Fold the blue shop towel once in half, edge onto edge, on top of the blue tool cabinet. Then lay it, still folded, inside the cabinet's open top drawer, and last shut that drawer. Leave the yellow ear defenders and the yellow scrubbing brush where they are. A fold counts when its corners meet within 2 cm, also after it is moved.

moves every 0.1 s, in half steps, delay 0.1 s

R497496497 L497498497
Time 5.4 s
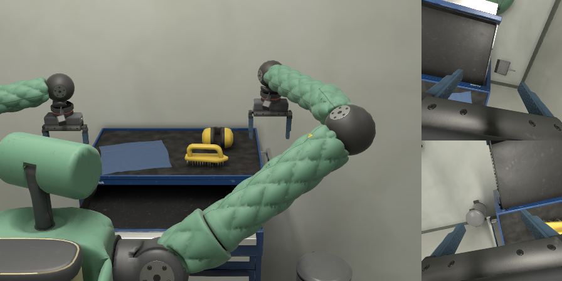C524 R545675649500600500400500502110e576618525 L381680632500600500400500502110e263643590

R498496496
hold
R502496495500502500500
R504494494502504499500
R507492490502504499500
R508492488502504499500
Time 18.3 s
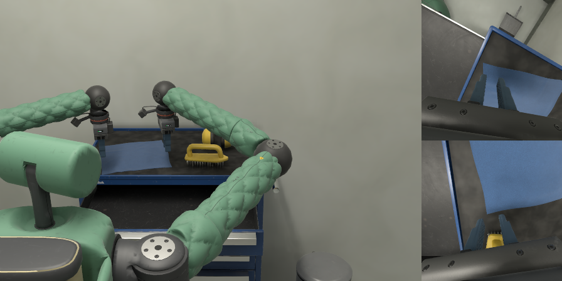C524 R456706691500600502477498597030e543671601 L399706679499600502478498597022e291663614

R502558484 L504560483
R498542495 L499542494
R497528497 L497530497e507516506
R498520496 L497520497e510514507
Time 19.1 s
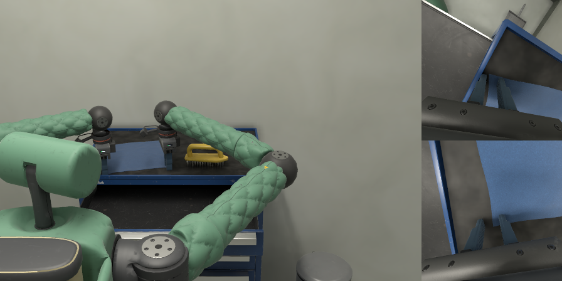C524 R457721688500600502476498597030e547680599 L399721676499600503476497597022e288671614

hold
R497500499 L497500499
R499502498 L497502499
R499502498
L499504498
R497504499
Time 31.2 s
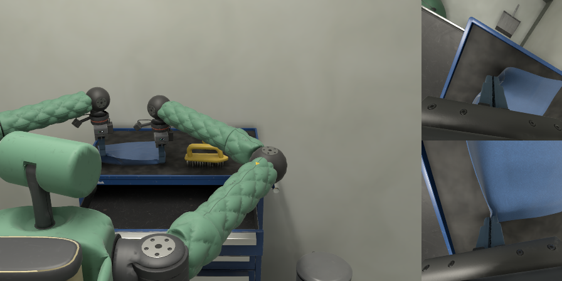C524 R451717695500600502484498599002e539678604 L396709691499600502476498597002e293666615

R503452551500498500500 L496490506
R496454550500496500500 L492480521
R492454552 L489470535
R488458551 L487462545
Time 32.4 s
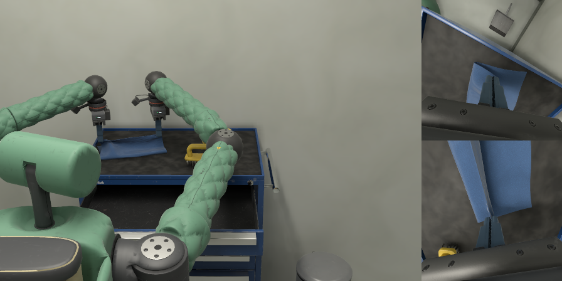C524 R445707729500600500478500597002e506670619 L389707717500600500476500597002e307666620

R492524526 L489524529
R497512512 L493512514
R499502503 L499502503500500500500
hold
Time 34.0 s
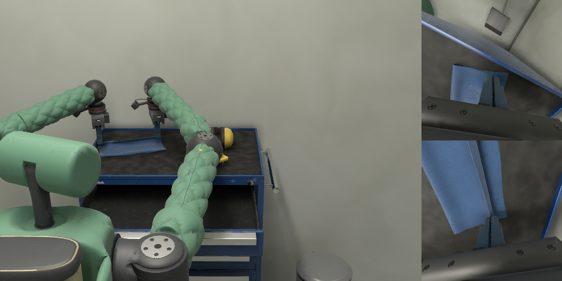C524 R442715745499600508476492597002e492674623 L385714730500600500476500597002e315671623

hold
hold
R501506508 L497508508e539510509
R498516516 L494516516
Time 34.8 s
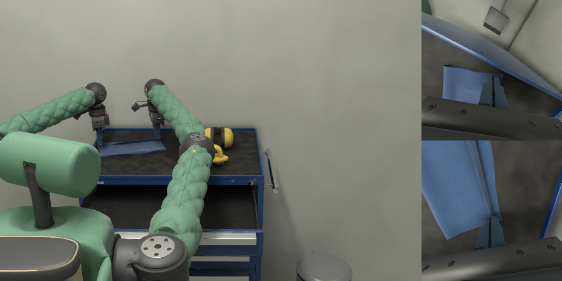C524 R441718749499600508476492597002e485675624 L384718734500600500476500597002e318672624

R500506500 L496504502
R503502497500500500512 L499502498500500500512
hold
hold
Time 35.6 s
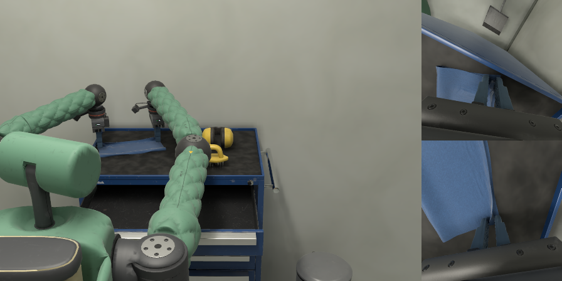C524 R441720750499600508476492597014e482676624 L384720735500600500476500597014e319673624

R492448497500498500500 L497452508
R493434488501490497526 L495438502
R485426472501456497500 L491420495
R474428457498422496515e463472496 L488408488e536464502
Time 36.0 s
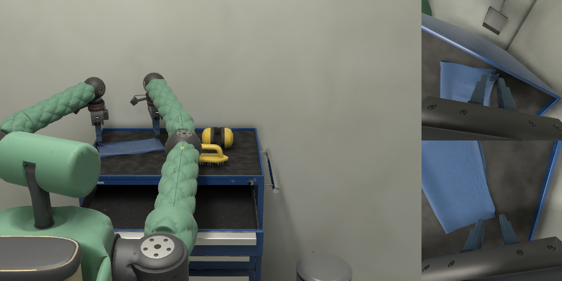C524 R440711752499600508473492596040e474671624 L383712737500600500476500597022e322669625

R471432449496404495500e471472498 L481406482e527462497
R465430450496400495515e464474498 L474406476500500500518e517466495
R465434450496400495500e466480497 L460414469
R465436450496400495514e461480502 L453420464500500500532
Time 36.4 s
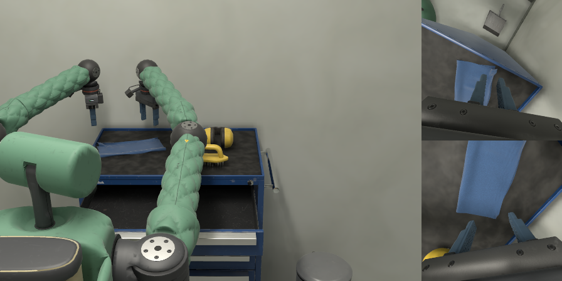C524 R434696744498600505422495562070e480663623 L379693734500600500476500597022e320659622

R466438452496406495500e459482501 L452432460
R468438453496410495506e459484501 L454440461498500501506
R474450461497428497500e457488501 L464456468
R484468474497450499500e456494504 L479470477
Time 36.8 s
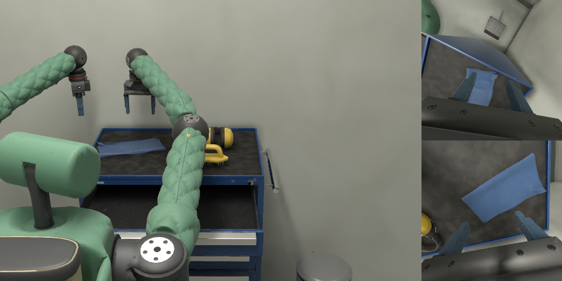C524 R427683734500600502400500498090e481657621 L369679727500600500476500597060e309653618

R496484486497474499500 L491486489
R501494493
hold
hold
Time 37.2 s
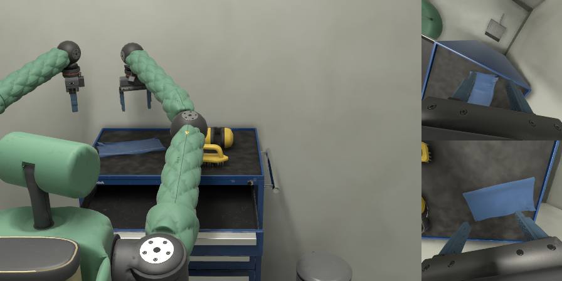C524 R424679731500600500403500474090e480655621 L366675724500600500476500597060e306651616

hold
R502496495
L504494494
L506494493
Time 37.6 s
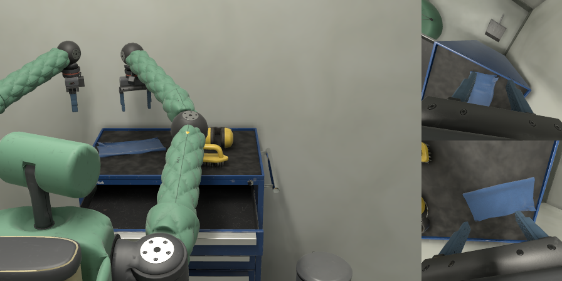C524 R424679731500600500403500475090e480655621 L366675724500600499476500597060e305651616

hold
R502498495
hold
hold
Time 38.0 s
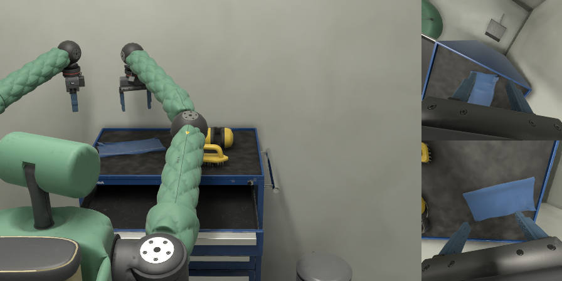C524 R424679731500600500403500475090e480655621 L366675724500600499476500597060e305651616

R507520501
R514546507
R521576513
R524590516
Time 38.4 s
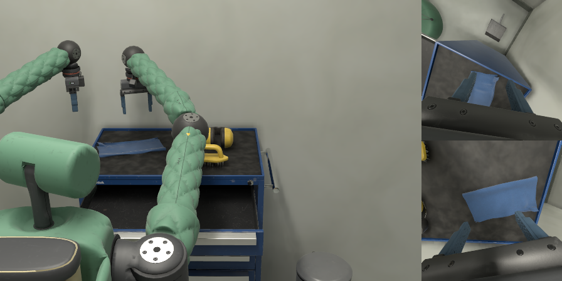C524 R425684732500600500403500475090e481658621 L366675724500600500476500597060e305651616

R527602517501502502500e489560514
R527598517
R523586512
R514574507
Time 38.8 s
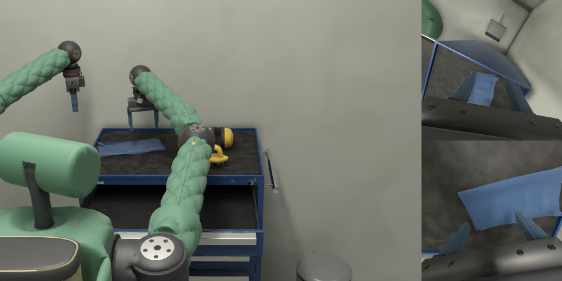C524 R430704737500600500403500476090e486668623 L366675724500600499476501597060e305651616

R508554503
R504546498
R501534497
R500526496
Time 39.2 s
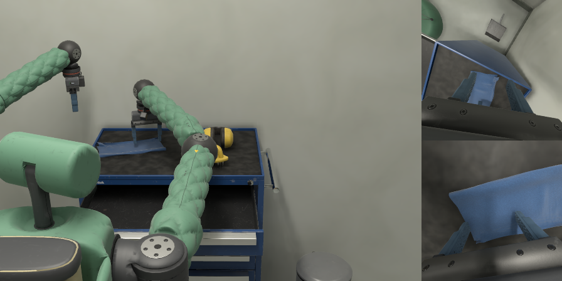C524 R432718738500600500403500476090e488676623 L366675724500600499476500597060e305651616

R500512496
hold
hold
R501502497501500502490
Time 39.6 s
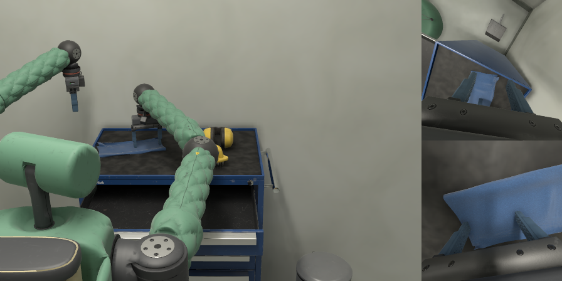C524 R432721738500600500403500476090e488678623 L366675724500600500476500597060e305651616

R501502497501500502490
R503502497500500500490
R500502496498500501490
R500502496499500503490
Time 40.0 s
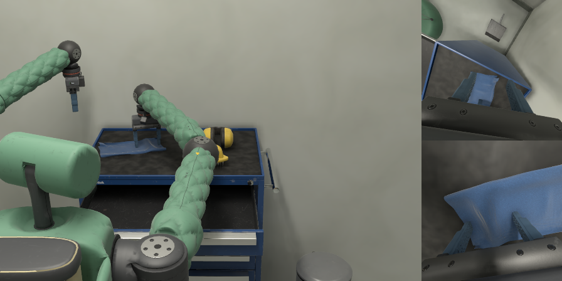C524 R432721738500600501403501476080e489678623 L366675724500600499476500597060e305651616

R501502497501500502490
R501502497500500500490
R500502496500500500490
R500502496499500503490
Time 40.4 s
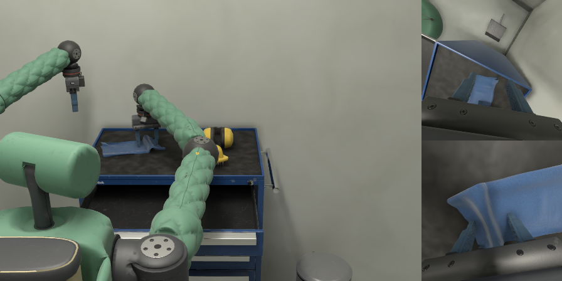C524 R432721738500600501403501476060e488678624 L366675724500600499476500597060e305651616

R503502497499500503490e466506506
R501502497500500500490
R500502496500500500490
R500502496501500502490
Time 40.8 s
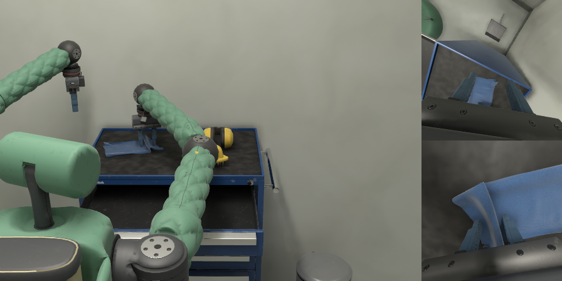C524 R432721738500600501403501476041e488677623 L366675724500600499476500597060e305651616

R501502497499500503490
R501502497498500501490
R500502496500500500490
R500502496501500502490
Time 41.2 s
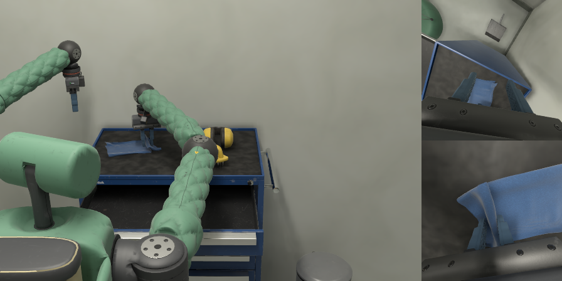C524 R432721738500600500403500476021e488677624 L366675724500600499476500597060e305651616

R500502496501500502490
R500502496500500500494
R500502496500500500494
hold
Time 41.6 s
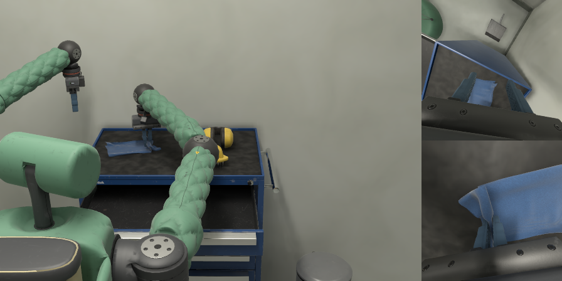C524 R432721738500600501403500476007e489677623 L366675724500600499476500597060e305651616

hold
R498478496
R496452495
R493420494501500502500
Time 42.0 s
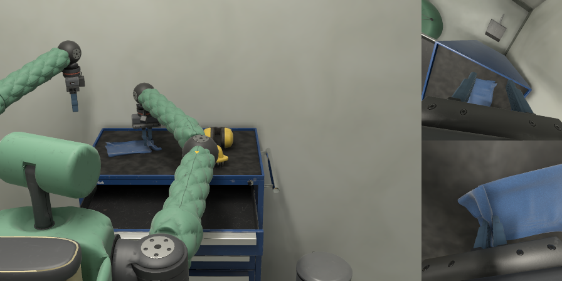C524 R432719738500600501403500476007e488676623 L366675724500600499476501597060e305651616

R492400492503500501500
R492386491e439452501
R492390486503500501500e443450499
R493396468503502501500e472454497
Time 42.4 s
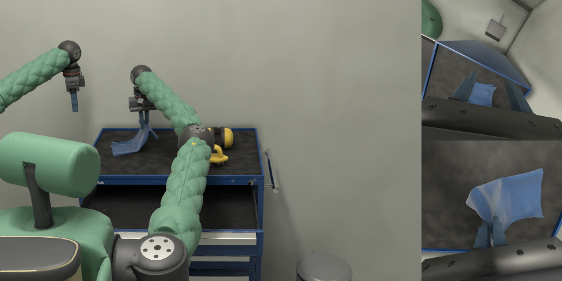C524 R430699737499600502403500476007e485667623 L366675724500600500476500597060e305651616

R496410445501502497500
R503436422500504496500
R506456404500504496500
R507472392500504496500e573498483
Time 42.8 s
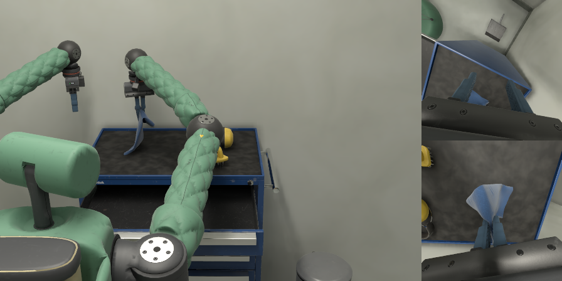C524 R429683726502600503403502478007e493658619 L366675724500600499476501597060e305651616

R505474388499504494500e565490480
R505476388499504494500e559470474
R504478389498504495500e553464470
R504476389498506495500e546452466
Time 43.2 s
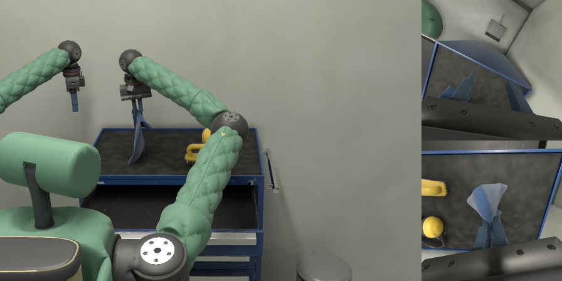C524 R430678703506600504402507480007e511653613 L366675724500600499476501597060e305651616

R502480390498506495500e539460470
R501482388499506494500e536454467
R497488388499506492500e525452467
R492490388499508487500e514454472
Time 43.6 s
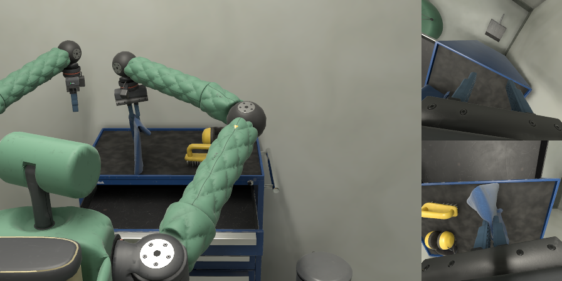C524 R430674681511599504402512484007e523642604 L366675724500600499476501597060e305651616

R488496389498512486500e501444471
R486502388497512484500e493446475
R485506391499512483500e485442476
R482524394499512483500e478446479
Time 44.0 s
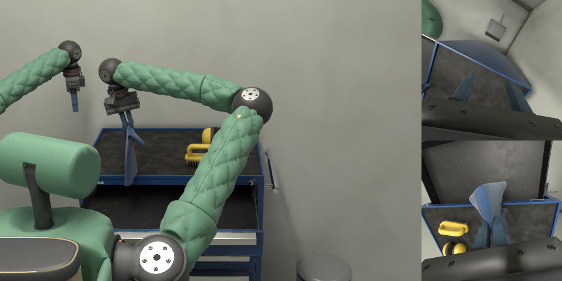C524 R428674658522597502403522491007e526629596 L366675724500600499476501597060e306651616

R482542405500512485500e477468493
R482566420499510487500e477500512
R482580438498508490500e478518525
R484588453499506492500e476528530
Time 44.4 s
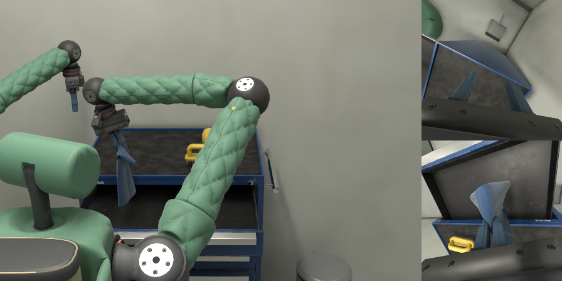C524 R424685640532595500405532499007e524620592 L366674724500600499476500597060e306651616

R485586461499504494500e477532532
R489566470500504496500e480530529
R492542477e486522522
R498520486
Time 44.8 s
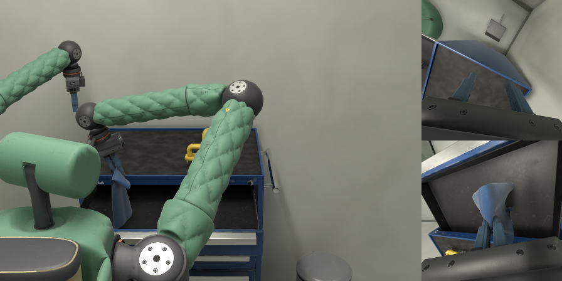C524 R421701633537593499407537502007e520623596 L366675724500600499476501597060e306651616

hold
hold
hold
hold
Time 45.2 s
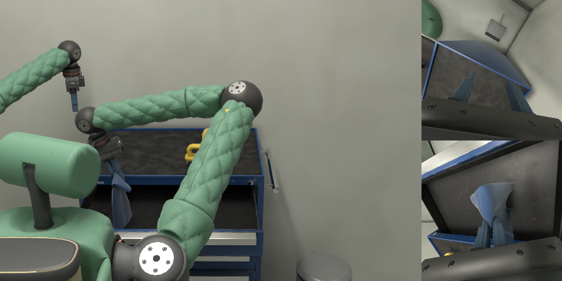C524 R421703632537593499407537502007e519624597 L366675724500600499476500597060e306651616

hold
hold
R503496497
hold
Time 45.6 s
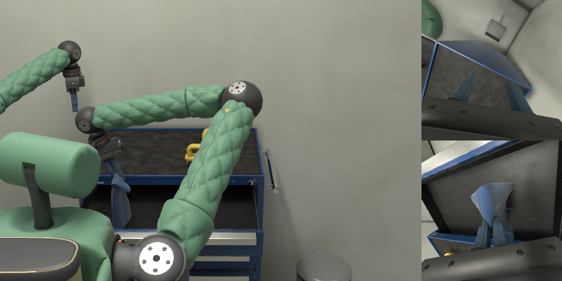C524 R421703632537593499407537502007e519624597 L366675724500600499476501597060e306651616

hold
hold
hold
hold
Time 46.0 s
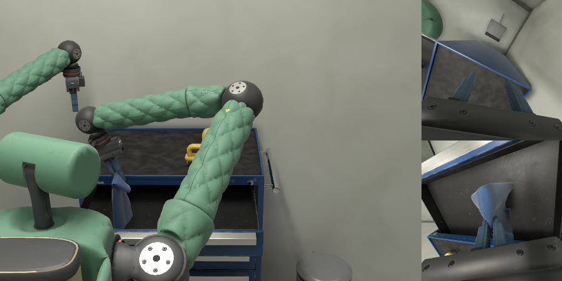C524 R421703632537593499407537502007e520624597 L366675724500600499476500597060e306651616

hold
hold
R521510497499500498500
R542522497
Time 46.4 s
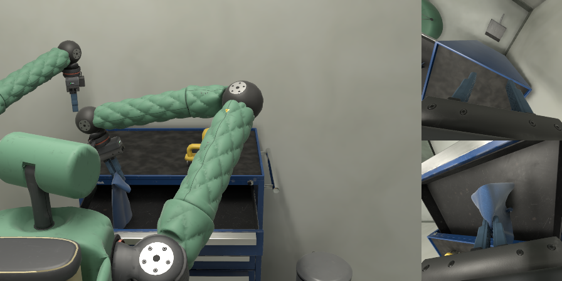C524 R422703632537593499407537502007e520624597 L366675724500600499476500597060e306651616

R562534497
R571538497
R579544496e559536485
R577544497e558534483
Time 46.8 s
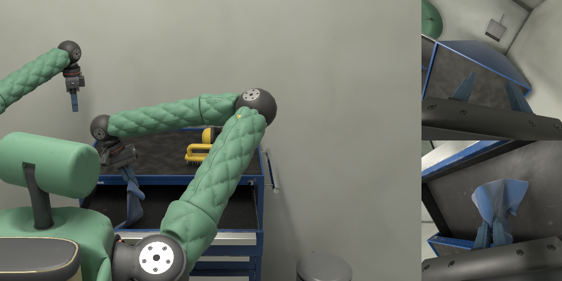C524 R435711632537593499407537502007e529629594 L366675724500600499476500597060e306651616

R576544495e557538481
R575544496e556542482
R573544496e555542480
R575546496501500502500e557540475
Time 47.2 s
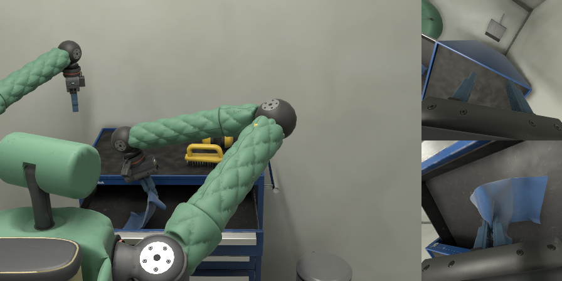C524 R451721631537593499407537502007e542635589 L366675724500600499476500597060e306651616

R572546495500500504500
R573544496500500504500
R573546496500500504500
R573548496500500504500
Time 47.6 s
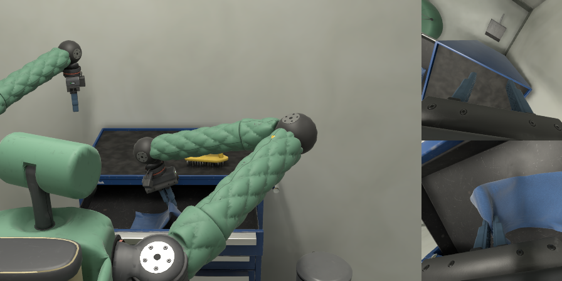C524 R466731631534594499406534502007e556643581 L367675724500600499476500597060e306651616

R570546495500500504500e552542464
R564542496502500505500e546538465
R553536496502500510500e543538464
R539530498500500515500
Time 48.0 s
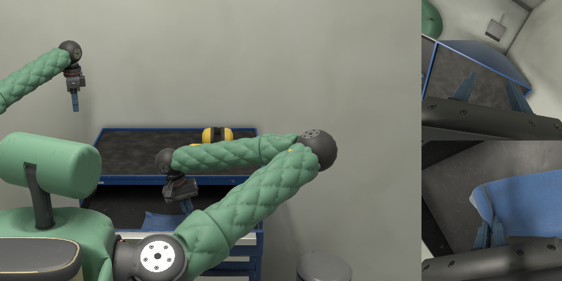C524 R481741631530595499405530502007e568652572 L367675724500600499476500597060e306651616

R525524498500500524500
R519520498501500532500
R514516498502500534500
R514514498502500530516
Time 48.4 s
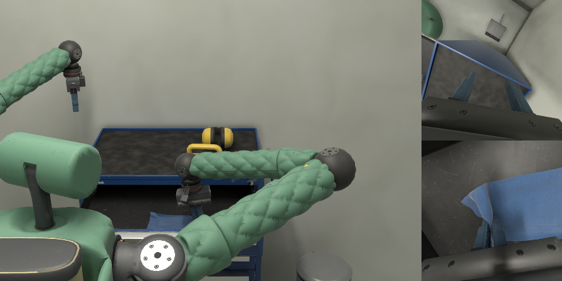C524 R487747630511599499401511502007e579661561 L367675724500600499476500597060e306651616

R516506497502500519500
R523504497499500507538
R525504498
R528502499499500498526e507502490
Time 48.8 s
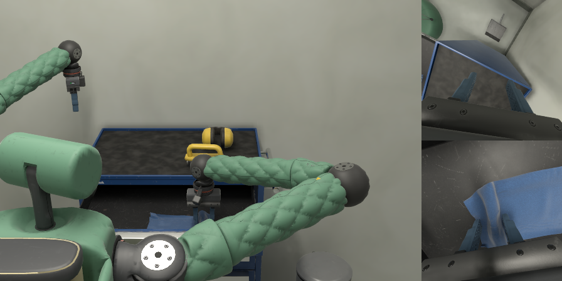C524 R491748630500600500400500502045e586667551 L367674724500600500476500597060e306651616

R530502498
R527502497499500498524
R527502497
R525502498499500498503
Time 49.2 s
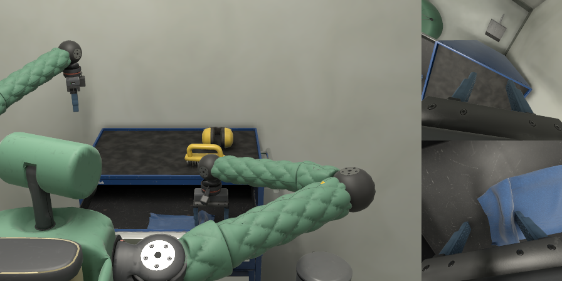C524 R497748630499600500400499502090e588668546 L367675724500600499476500597060e306651617

R516502497
R507498497
R501482497
R499458498
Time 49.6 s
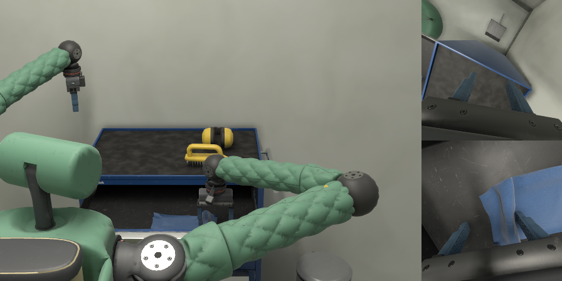C524 R500748630499600499400499502092e590670543 L367675724500600499476500597060e306651616

R494430496e492474508
R489410494e491468508
R481402491e488466512
R473402488e487466515
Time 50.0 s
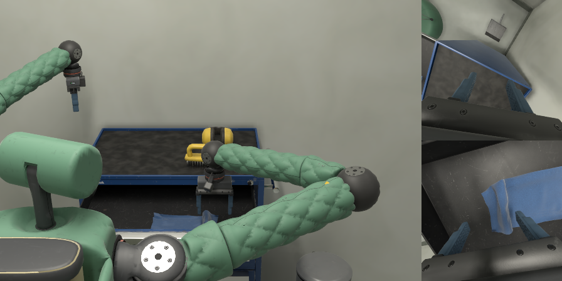C524 R499733630500600499400500502092e590665542 L367674724500600499476500597060e306651616

R466404487e483466521
R464406487e481462521
R463410486e479460522
R468420486
